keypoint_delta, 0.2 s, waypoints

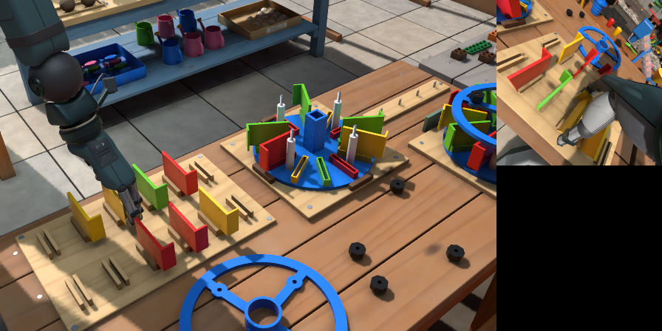R -225 626 674, -15 95 27, 67 29 -68, 90, tips 16 -6 124, 21 99 126, 4 98 126. Base. Camera 680, 0 64 77, 100 0 0

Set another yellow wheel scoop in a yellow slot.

R500500500511505489489495511t500521504i499488502m500497500
